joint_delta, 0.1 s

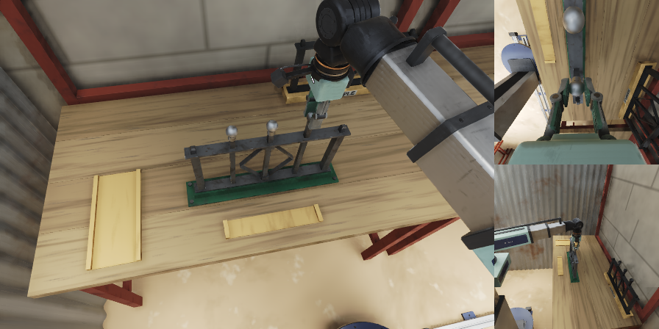R joints 74 96 97 97 0 -95 -75, 226 -628 280, 0 -1 -100, 0 -100 1, 25. Torso joints 713. Base. Camera 461 -245 761, -12 -51 -85, -98 19 3

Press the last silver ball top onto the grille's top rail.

R500490499499500511500476
